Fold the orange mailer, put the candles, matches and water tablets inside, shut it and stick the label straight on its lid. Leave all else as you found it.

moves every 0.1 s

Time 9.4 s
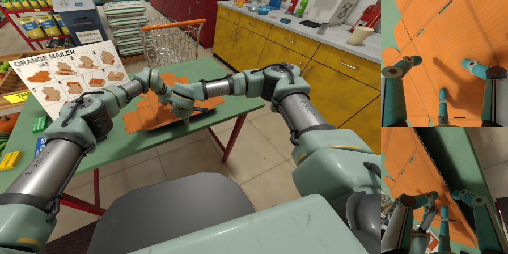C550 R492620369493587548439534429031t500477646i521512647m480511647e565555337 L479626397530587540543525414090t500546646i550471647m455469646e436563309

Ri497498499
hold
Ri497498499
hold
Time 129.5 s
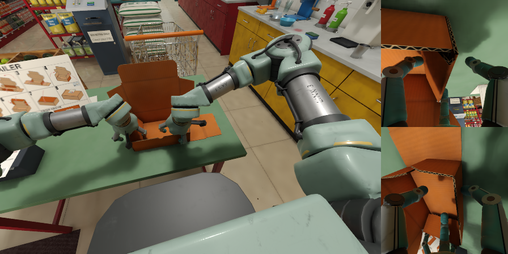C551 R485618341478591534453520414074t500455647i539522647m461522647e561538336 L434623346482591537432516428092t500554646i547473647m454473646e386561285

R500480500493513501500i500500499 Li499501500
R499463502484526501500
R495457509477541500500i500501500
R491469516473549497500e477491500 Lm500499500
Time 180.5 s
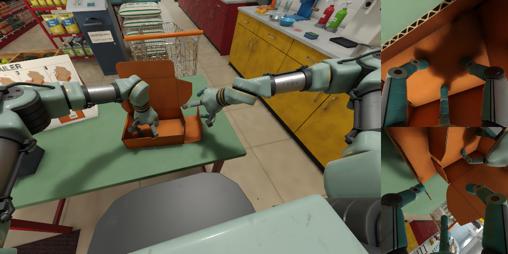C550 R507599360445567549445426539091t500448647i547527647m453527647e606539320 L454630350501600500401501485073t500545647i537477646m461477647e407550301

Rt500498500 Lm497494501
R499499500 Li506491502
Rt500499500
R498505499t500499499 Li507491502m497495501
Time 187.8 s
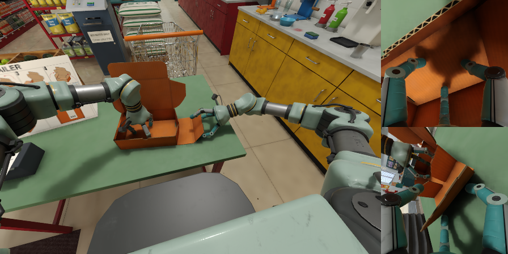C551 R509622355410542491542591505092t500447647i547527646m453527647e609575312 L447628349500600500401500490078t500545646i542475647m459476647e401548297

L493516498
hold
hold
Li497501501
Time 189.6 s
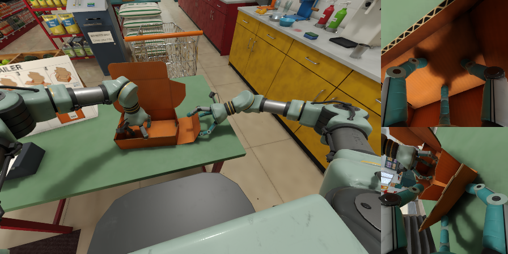C550 R505618356410544492543590504093t500447647i547527646m453528646e607573315 L444630349501600500400501491075t500545647i541477647m461478647e400550298

R483477498 Li492502501m501499501
R479475498500500501500 Li491503500
R476476497500500503500i499499501
R473478497500500504500m501497500
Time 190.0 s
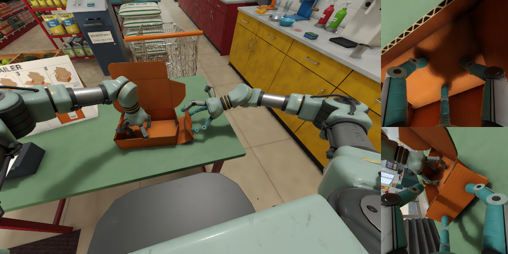C550 R499610355410543491542590504093t500446647i547527646m453529646e605569318 L444630349501600500400501491075t500545647i541477647m461478647e400550298

R471482497499500505500
R470485497499500506500m501497501 Lt500500499i490503499
R473489497499500507500i501500500m500499501 Lm501498500
R495492499499500508500m500501500e499509498
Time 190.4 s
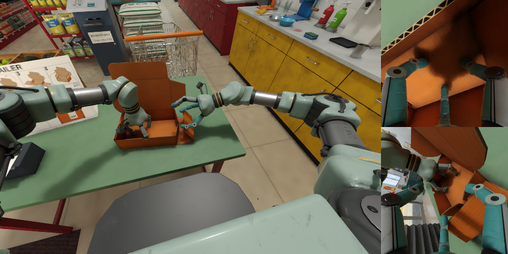C550 R489604354407536491536593504091t500446647i546527647m454526647e600571321 L444630349501600500400501491074t500545646i539477646m461478646e400550298

R520495502500501508500e514510487
R539500504500501508500 Lt500500501i491503500
R542505503499500508500
R540513503499500507500
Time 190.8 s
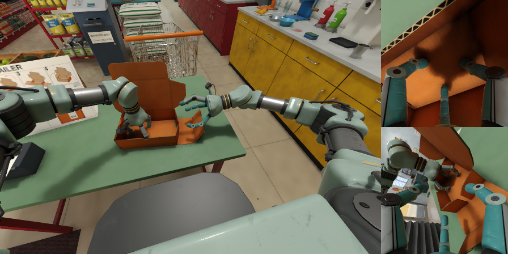C550 R497603355404528491528596503092t500446647i547527647m454527647e607575314 L444630349501600500400501491074t500545646i539477646m461477646e400550298

R535521503499500506500
R525530502
R515534501
R505525500 Li491503501
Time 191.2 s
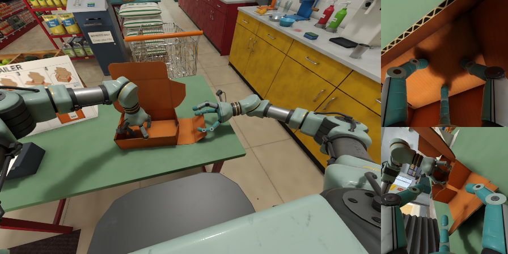C550 R510613356403521491521598502092t500446647i547527647m454527647e609581309 L444630349501600500400501491074t500545646i539477646m461477646e400550298

R501512500 Lt500501501m502499502
Li492503501
Ri500500499
hold
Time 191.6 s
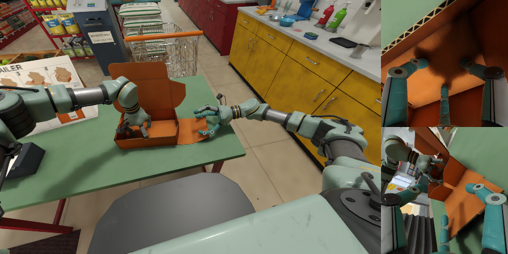C550 R510617357403521491521598502092t500446647i547526646m454527647e609583309 L444630349501600500400501491073t500545647i538478647m461478647e400550298

R500500500500500499500 Lt500501500m501498500
R508505501501500494500i500501500
R517511501501500488500
R521516502501500485500
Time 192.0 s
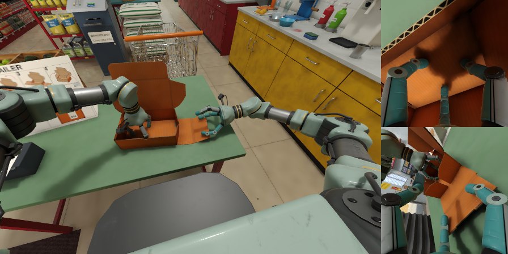C550 R514620357405530491530595503092t500446647i547527646m454527647e610581309 L444630349501600500400501490073t500545647i538478647m461478647e400550298

R520517501501500486500
R520512501501500490500 Lt500501500i493502500
R522506502
R522502502
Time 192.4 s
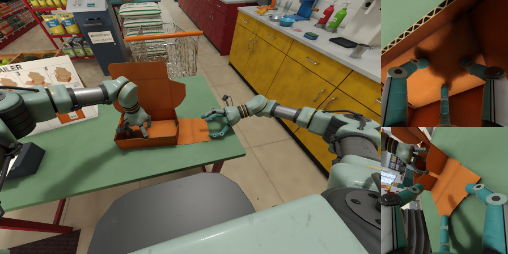C550 R522624358409540492540591504091t500446647i547527646m454527647e613577308 L444630349501600500400501490073t500545647i538478647m461478647e400550298

R518502502
R511501501 Li493502500
R502500500
R488499499e495499506
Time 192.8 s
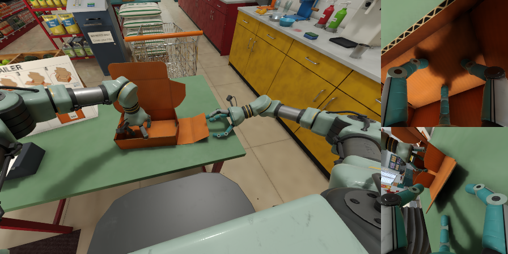C550 R526625358409540492540591504092t500446647i547527646m454527647e614576307 L444630349501600500400501491073t500545647i539478647m461478647e400550298

R476500497 L498510498
R468500496 Li494502500
R469500496
R478500498
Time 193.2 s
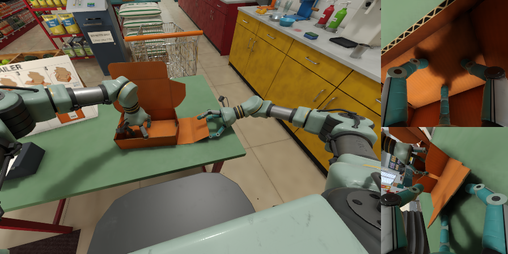C550 R516625357409540492540591504092t500446647i547527646m454527647e611577310 L444630349501600500400501490074t500545647i539478646m461478647e400550298

hold
Li494501500
Lm502498500
hold
Rt500488500
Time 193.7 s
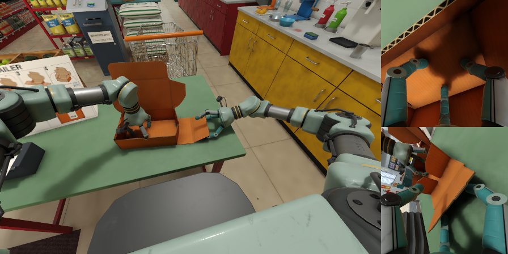C550 R514625357409540492540591504092t500446647i547527646m454527647e610578311 L444630349501600500400501490074t500545646i539478646m461478646e400550298

Rt500492501
Rt500484498
Rt500486498 Lm502498501
Rt500487498
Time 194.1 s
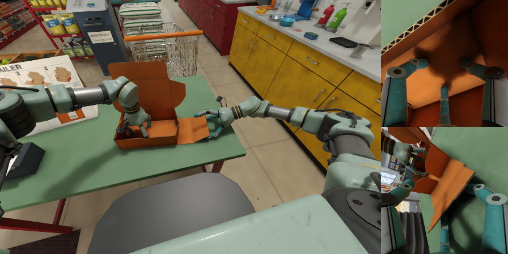C550 R515625357409540492540591504105t500427645i547527646m454527647e610578311 L444630349501600500400501490074t500545646i539478646m461477646e400550298

Rt500491499
Rt500492498 Li495501501
Rt500492498
Rt500493498
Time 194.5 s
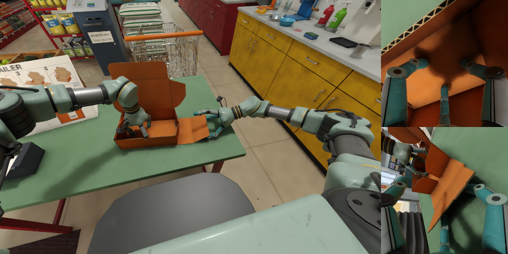C550 R515625357409540492540591504111t500417644i547527646m454527647e610578311 L444630349501600500400501490074t500545646i539478646m461477646e400550298

Rt500494499
Rt500494498
Rt500494498
Rt500494497
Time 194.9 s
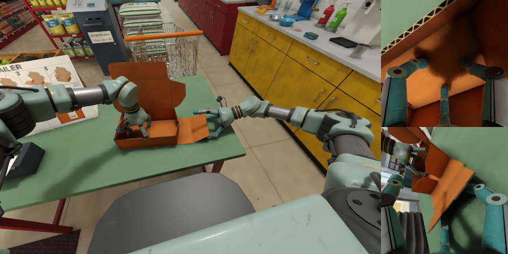C550 R515625357409540492540591504117t500408641i547527646m454527647e610578311 L444630349501600500400501490074t500545646i539478646m461477646e400550298

Rt500495498
R497499499t500495498
R489499498t500496498
R479500497t500495497
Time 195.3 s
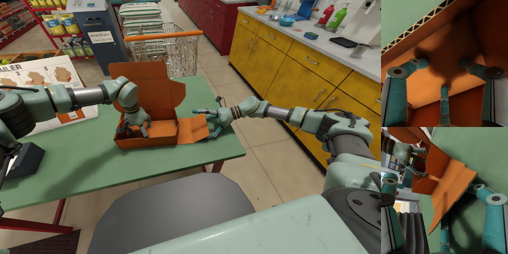C550 R512625357409540492540591504121t500402638i547527646m454527647e610578311 L444630349501600500400501490074t500545647i539478646m461478646e400550298

R475500497
R476500498
R478499498
R480499498 Lm502498501
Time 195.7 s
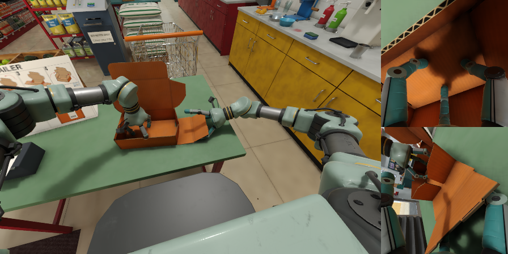C550 R505626356409540492540591504123t500399636i547527646m454527646e606579314 L444630349501600500400501490074t500545646i539478646m461477646e400550298

R481499498
R484499498
R489499498t500501500
Li496501501
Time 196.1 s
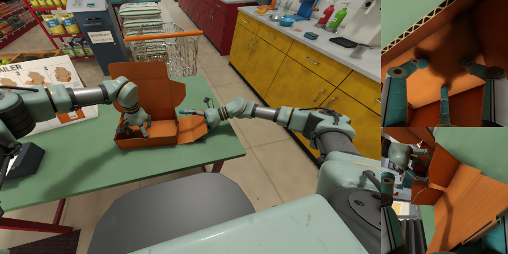C550 R499625355409541492540591504123t500400636i547527646m454527646e603580316 L444630349501600500400501490074t500545647i539478646m461477647e400550298

hold
hold
R497491500
R494484499500500501500
R490477499500500504500
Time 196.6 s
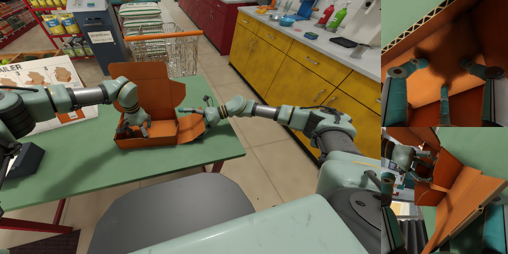C550 R498622355409540492540592504124t500400636i547528646m454528646e603579316 L444630349501600500400501490074t500545647i539478646m461477647e400550298

R487476498499500508500 Li496500501
R481478498499500511500
R476482497499500513500
R474491497499500513500
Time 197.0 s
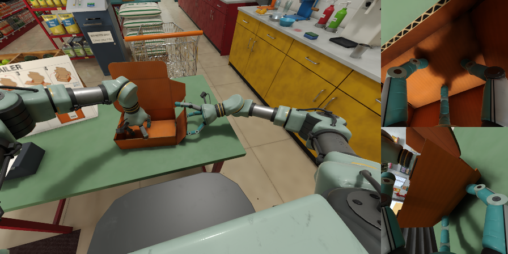C550 R492615355404527491527596503124t500400636i547528646m453529646e601582316 L444630349501600500400501490074t500545647i539478646m461478647e400550298

R475499497499500513500
R482503498499500509500
Lm501498501
hold
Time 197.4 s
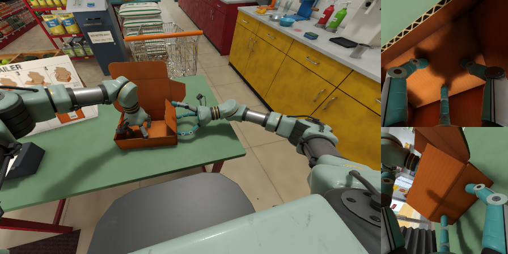C550 R487615354402517490517598502123t500400636i547528646m453527646e596589315 L444630349501600500400501490074t500545647i539478646m461478647e400550298

hold
Rt500512507
Rt500524511 Lt500501501
hold
Rt500516505
